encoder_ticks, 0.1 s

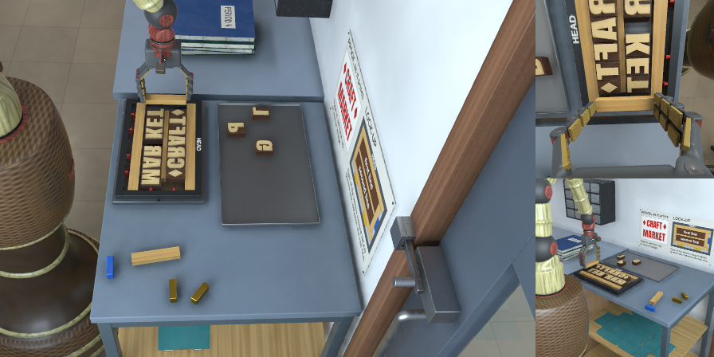R joints -23 5 38 106 0 31 -68, 450 179 68, 0 -1 -100, -100 -3 0, 111. Torso joints 253. Base. Camera 573 -1047 1197, 10 63 -77, 99 -5 9
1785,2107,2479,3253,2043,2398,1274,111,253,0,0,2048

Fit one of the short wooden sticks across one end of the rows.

1780,2111,2480,3250,2047,2395,1275,102,253,0,0,2048
